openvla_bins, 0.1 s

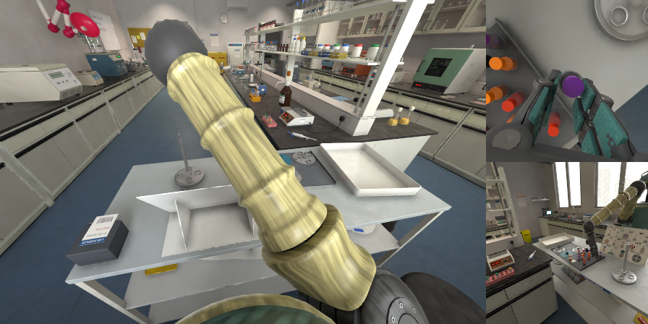R -89 -60 897, -15 87 46, -68 -43 60, 28. Base. Head -37 36. Camera 607, 0 -81 -59

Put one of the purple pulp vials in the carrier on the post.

111 133 126 128 128 128 28 128 128 128 128 128
